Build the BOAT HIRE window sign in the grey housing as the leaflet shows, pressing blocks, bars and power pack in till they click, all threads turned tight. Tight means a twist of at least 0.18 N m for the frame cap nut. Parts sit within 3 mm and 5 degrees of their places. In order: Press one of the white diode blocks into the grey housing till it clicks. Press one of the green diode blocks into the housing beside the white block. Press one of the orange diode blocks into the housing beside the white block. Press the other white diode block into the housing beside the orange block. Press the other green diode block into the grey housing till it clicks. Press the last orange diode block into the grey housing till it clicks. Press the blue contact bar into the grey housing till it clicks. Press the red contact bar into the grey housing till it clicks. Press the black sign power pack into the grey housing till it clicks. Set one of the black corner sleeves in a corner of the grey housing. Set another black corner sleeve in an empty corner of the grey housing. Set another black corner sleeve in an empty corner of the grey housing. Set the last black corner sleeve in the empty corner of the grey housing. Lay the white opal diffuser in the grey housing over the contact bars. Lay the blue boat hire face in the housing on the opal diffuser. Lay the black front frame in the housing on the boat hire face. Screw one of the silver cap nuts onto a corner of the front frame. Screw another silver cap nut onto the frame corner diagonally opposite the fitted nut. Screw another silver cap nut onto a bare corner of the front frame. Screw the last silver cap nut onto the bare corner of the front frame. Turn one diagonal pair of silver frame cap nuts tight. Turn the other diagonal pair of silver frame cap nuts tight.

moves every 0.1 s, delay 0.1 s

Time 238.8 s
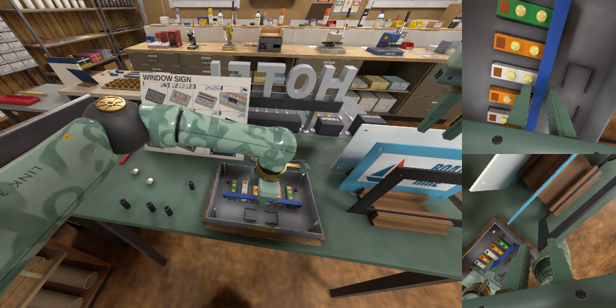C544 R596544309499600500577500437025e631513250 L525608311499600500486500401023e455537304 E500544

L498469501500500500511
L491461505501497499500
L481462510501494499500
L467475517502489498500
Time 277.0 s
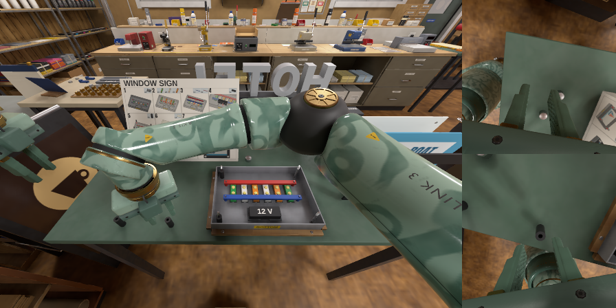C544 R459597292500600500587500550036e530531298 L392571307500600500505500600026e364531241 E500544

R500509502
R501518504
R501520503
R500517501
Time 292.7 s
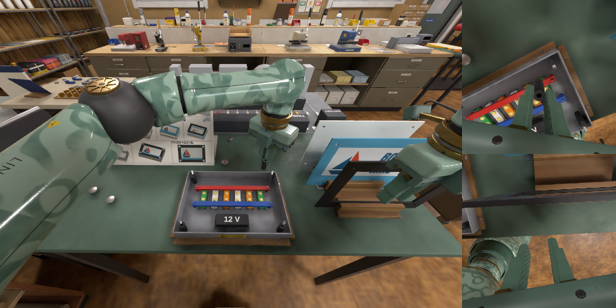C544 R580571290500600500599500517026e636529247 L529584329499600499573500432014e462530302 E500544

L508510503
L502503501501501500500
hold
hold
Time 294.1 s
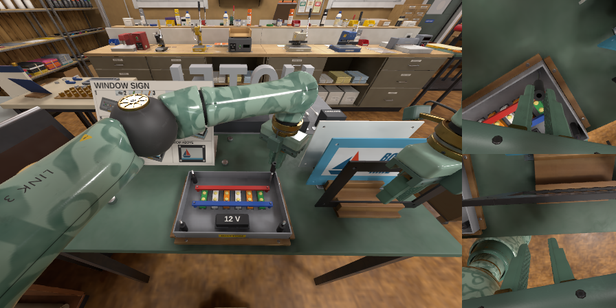C544 R580571290500600500599500517026e637529247 L536588330501600501570500429014e468534300 E500544

L501497499
hold
L499497499
hold
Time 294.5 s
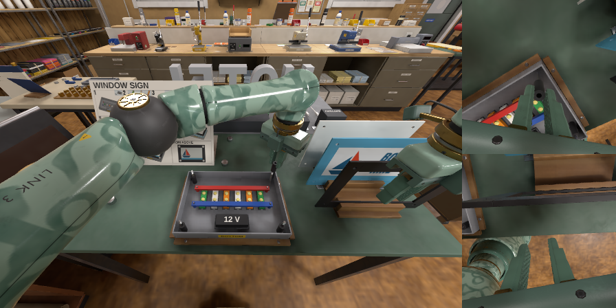C544 R580571290500600500599500517026e636529246 L536588329501600500570499429014e468534300 E500544

hold
hold
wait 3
L500502500
L500505500500500499500
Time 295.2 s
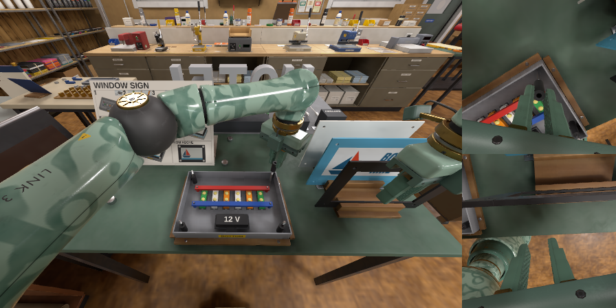C544 R580571290500600500599500517026e637529247 L536587329501600500570499429014e468534300 E500544

L500506499
L500504499
L500502500
hold
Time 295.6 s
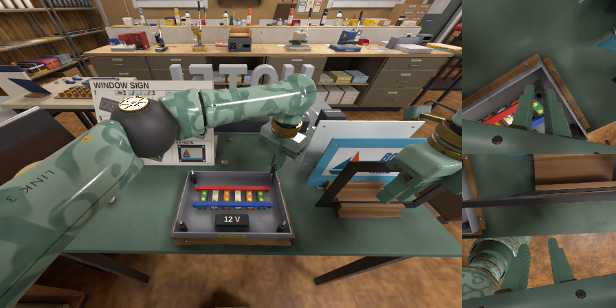C544 R580571290500600500599500517026e637529247 L536590329502600500570499429014e468535300 E500544

hold
L500509499
L500519499
L499523500
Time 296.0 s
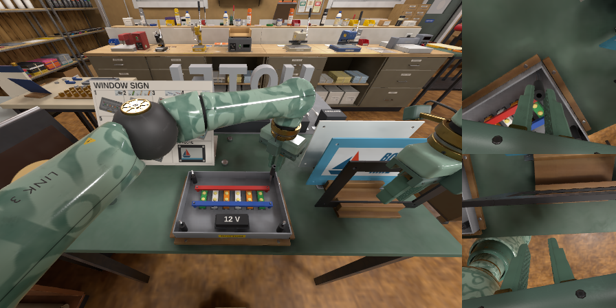C544 R580571290500600500599500517026e637529247 L536593329502600500570499429014e468536300 E500544

L499521500
L500517500
L500512499500500500511
L500506499
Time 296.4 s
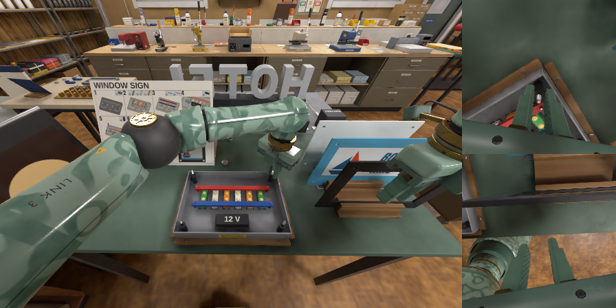C544 R580571290500600500599500517026e637529247 L536601329502600500570499429020e468542301 E500544

hold
hold
L500487500
L500473500
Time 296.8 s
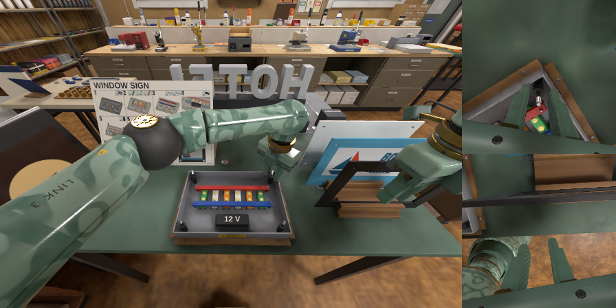C544 R580571290500600500599500517026e637529247 L536602329502600500570499429025e468543301 E500544

L500459500
L500452500
L500448500
L500447500
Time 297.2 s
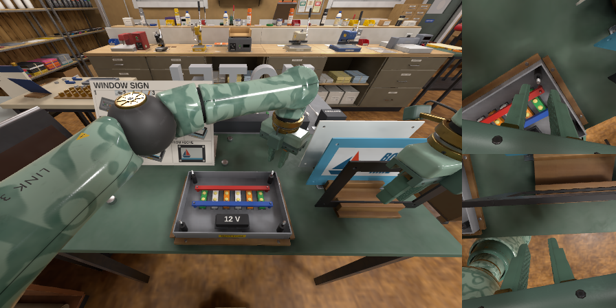C544 R580571290500600500599500517026e637529247 L536583329502600500570499429025e468534300 E500544

L499447500
L499448499
L500453499
L500459500
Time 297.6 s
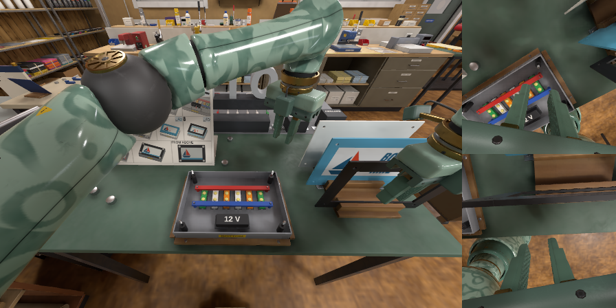C544 R580571290500600500599500517026e637529247 L536561329502600500570498429025e470521297 E500544

L500468500
L500476500
L500487499
hold
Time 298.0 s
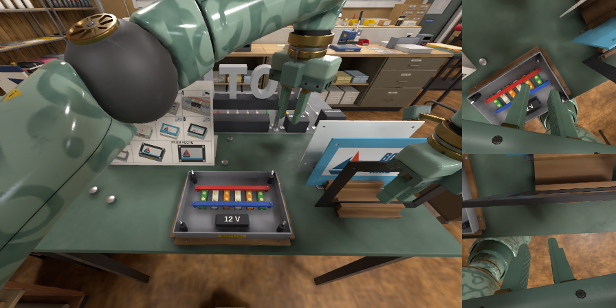C544 R580571290500600500599500517026e637529247 L536548329502600500570498429025e475514292 E500544

hold
L499500500
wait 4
L499499499
hold
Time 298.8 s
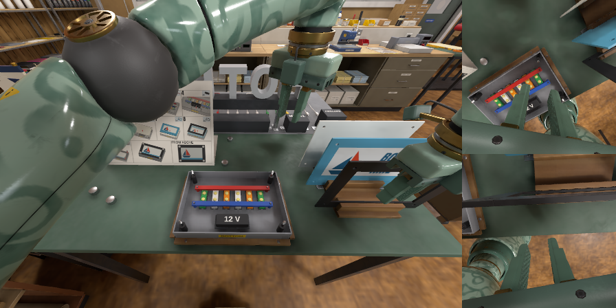C544 R580571290500600500599500517026e636529247 L536548329502600500570499429025e476513292 E500544

hold
hold
B500499500
B499495501
B497489503
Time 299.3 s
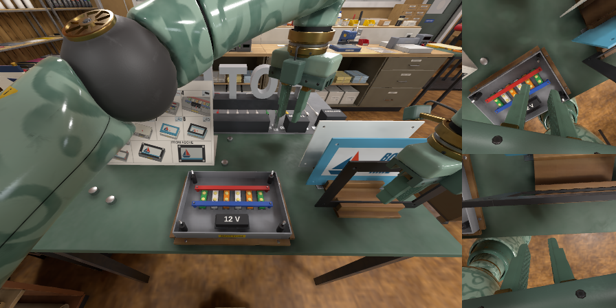C544 R580571290500600500599500517026e637529246 L535548329502600500570499429025e475513292 E500544

B495483505
B493478507
B492473508
B491468509
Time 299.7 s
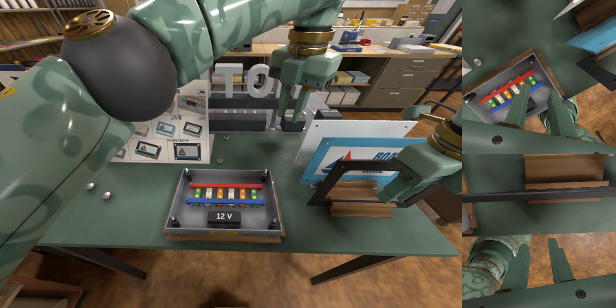C544 R580571290500600500599500517026e635529247 L535548329502600500570499429025e474513292 E500544

B490464510
B489461511
B489458512
B488456512
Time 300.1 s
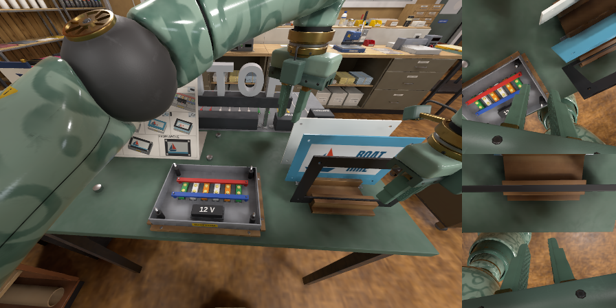C544 R580571290500600500599500517026e634529247 L535548329502600500570499429025e473513293 E500544

B488455512
B488455513
B488455513
B488456513
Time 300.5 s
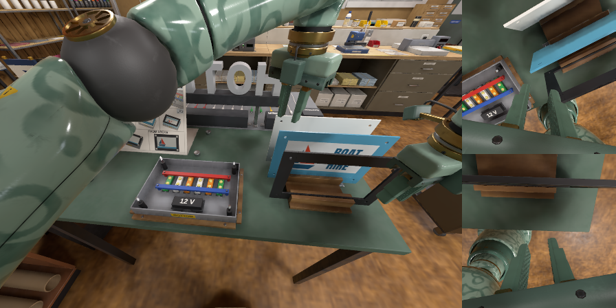C544 R580571290500600500599500517026e634529247 L535548329502600500570499429025e473513293 E500544

B488458512
B489460511
B490463510
B491467509
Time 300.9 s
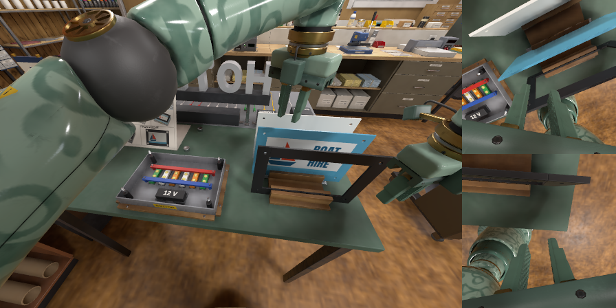C544 R580571290500600500599500517026e635529247 L535548329502600500570499429025e473513293 E500544

B492471508
B493476507
B494482505
B496488504
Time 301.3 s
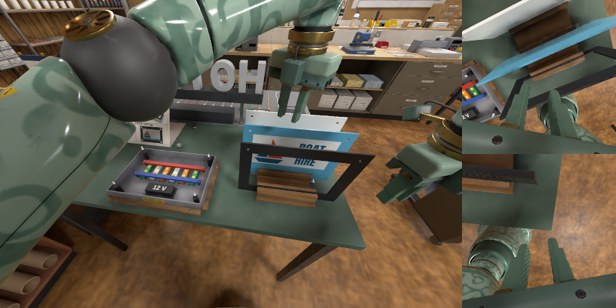C544 R580571290500600500599500517026e635529247 L535548329502600500570499429025e474513292 E500544

B498493502
hold
hold
hold
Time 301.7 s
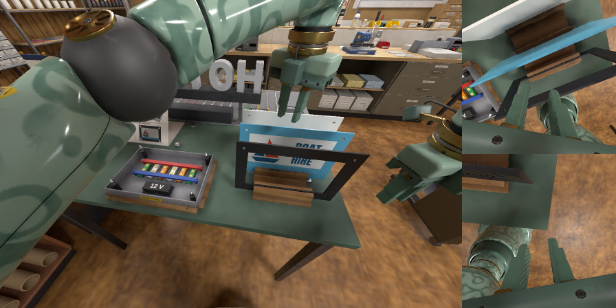C544 R580571290500600500599500517026e636529246 L535548329502600500570499429025e475513292 E500544

hold
hold
R500486500 L501505513501491493515
R499472501500499500510 L502510528502481485500
R495466509502496502500 L500512538502477480500
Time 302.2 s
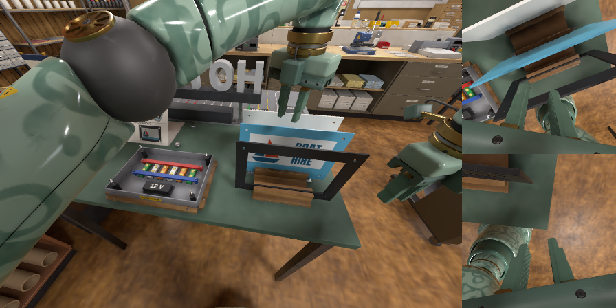C544 R580568290500600500599500517026e636528247 L536549331505600501573496432037e473514293 E500544

R491468520504491504500 L499512542503476478500
R487479534507483507500 L498510546505475476500
R483490545511476510500 L495508549506476475500
R480496551512473512500 L490506551507477474500e458520513
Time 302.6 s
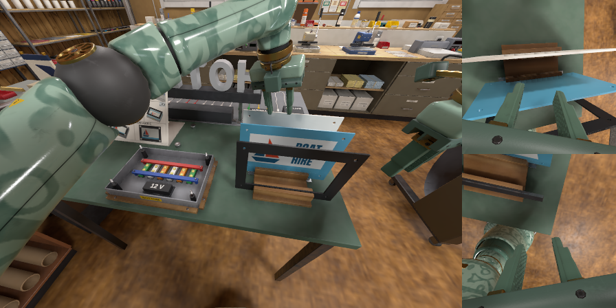C544 R577556299493600506595505531036e634523252 L536554349534593512588473461040e460521300 E500544

R479497553513473513500 L486504552508478474500e458520509
R479497553513473513500 L479501551510480473500
R479497553513473512500 L473499549511481472500
R479498553513473512500e486502526 L466496545512483472500
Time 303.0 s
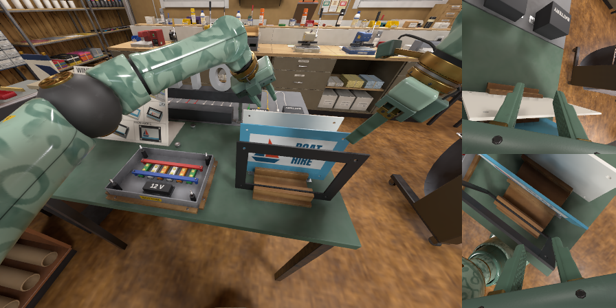C544 R568554322471594515573512568036e630523261 L530556371559572536580443484040e443530305 E500544

R479498552513473513500 L460494539514485472500
R480497550513474513500 L453493530515487471500
R481497546513475512500 L446493520516490472500
R484498536510480509500 L442494507516493474500e450538480
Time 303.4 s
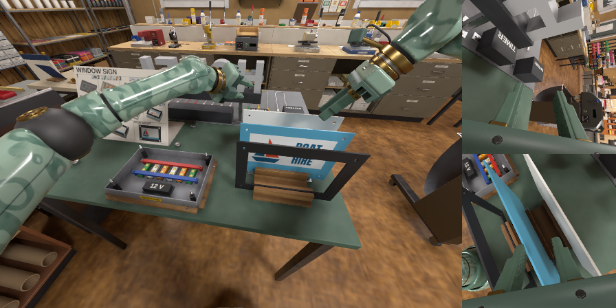C544 R559553344448584514538508592036e622524274 L514553388571536561554417486040e423543303 E500544

R489499525507486506500 L442496495515496476500e452533475
R494499513504493504500 L444497483514499479500e453519473
L447499474513501482500
L450502467511502485500
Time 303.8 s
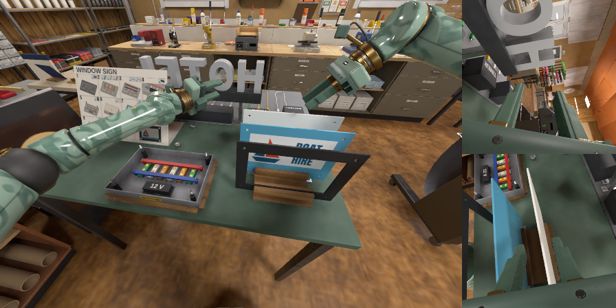C544 R554552356437577509516501599036e614526284 L489552388572496570524408470040e402556293 E500544

L454504462509503487500
L458506458508504489500
L460506455507505491500
L464506452505506492500
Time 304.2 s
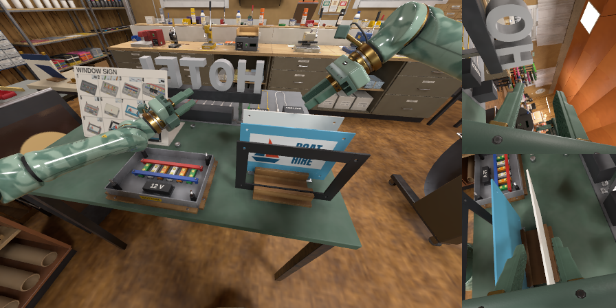C544 R554552356436576510516500599036e614526284 L468554373570472565504410457040e385558279 E500544

L467505449504507493500
L470505447503507494500
L473505446502507495500
L476504445501508496500
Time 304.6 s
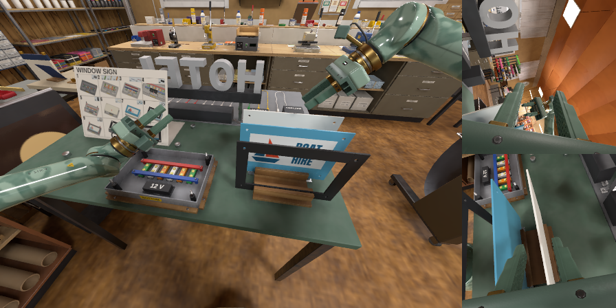C544 R554552356436576510516500599036e614526284 L453557352572462558491412453040e373557263 E500544

L479502443500509497500
L482500443498509498500
L486498445498508498500
L491498455498507499500
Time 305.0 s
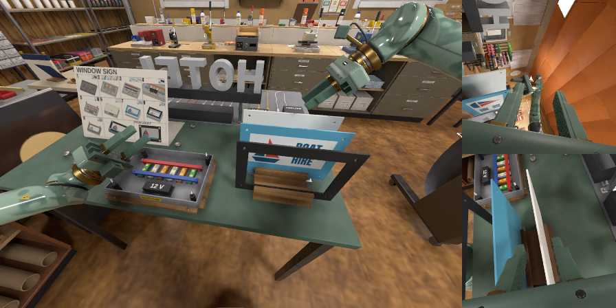C544 R554552356436576510516501599036e614526284 L443558328576459550482412455040e365550244 E500544

L494498468498506499500
L497499483
hold
hold
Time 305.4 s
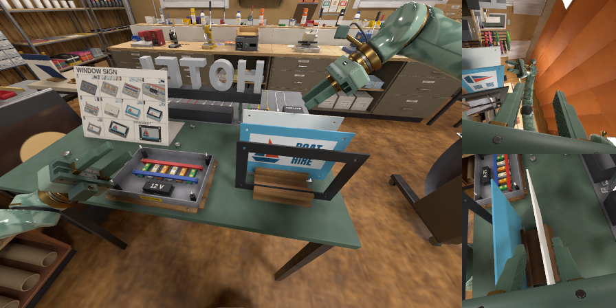C544 R554552356436576510516500599036e614526284 L440558314579459546477412459040e363545234 E500544

hold
R501513500
R501527500
R500531500500499500500
